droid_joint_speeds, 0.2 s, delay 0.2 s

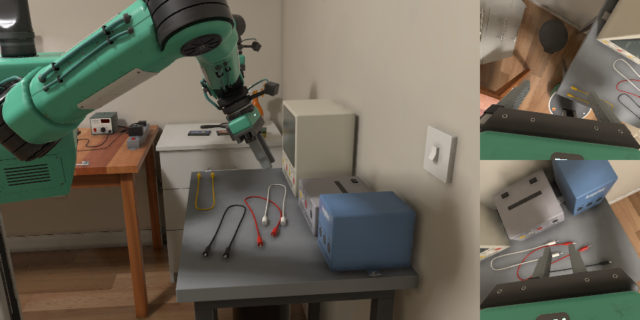R joints 127 42 -126 123 -100 75 -70, 551 -237 170, 39 -24 -89, -53 -85 -1, 33. L joints 107 42 -93 87 -78 99 -134, 639 254 252, 0 0 -100, 0 -100 0, 110. Torso joints 550. Base. Camera 190 -1093 470, 31 90 -30, 94 -33 -2

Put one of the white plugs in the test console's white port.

[-0.19, -0.24, 0.00, -0.22, 0.12, 0.18, 0.65, 0.70, 0.00, 0.00, 0.00, 0.00, 0.00, 0.00, 0.00, 0.00, -0.001, 0.000, 0.000, 0.00]
